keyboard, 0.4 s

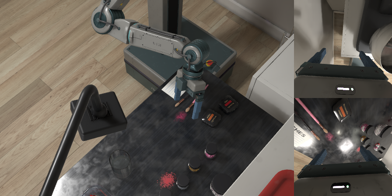R 91 1170 656, -13 88 -45, 47 -34 -82, 110. L 937 1052 1228, 0 100 0, -69 0 -72, 110. Camera 1280, -3 86 51, 100 4 0

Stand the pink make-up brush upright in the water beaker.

R> d28 f24 w38 k1 q7 j9
